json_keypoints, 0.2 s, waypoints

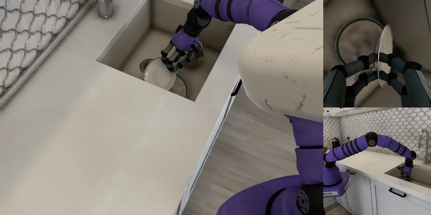R 671 121 156, -7 43 -90, -15 89 44, 0, tips 19 -6 142, 18 7 144, -18 8 144, -18 -5 142. Camera -34 414 1100, 50 -19 -85, -32 -95 2
{"arm": {"points": [679.2, 68.8, 263.8, 672.1, 111.8, 151.5, 669.1, 129.5, 160.3], "thumb": [18.7, -5.7, 142.5], "index": [18.4, 6.7, 143.8], "middle": [-18.4, 7.6, 143.7], "ring": [-18.4, -4.9, 142.3]}}

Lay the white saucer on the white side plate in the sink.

{"arm": {"points": [679.7, 70.3, 233.0, 672.6, 113.7, 120.9, 669.7, 131.8, 130.0], "thumb": [18.7, 9.2, 134.6], "index": [18.4, -25.0, 120.9], "middle": [-18.4, -26.4, 116.8], "ring": [-18.4, 19.4, 128.9]}}
